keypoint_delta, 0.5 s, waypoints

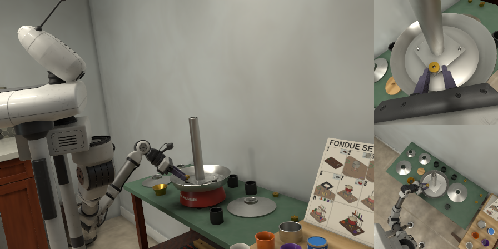R -79 534 1588, 72 69 5, 7 1 -100, 30. Base. Camera 652, -2 19 98, 99 11 0

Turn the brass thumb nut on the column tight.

R515500508500500500500500500 B500500500
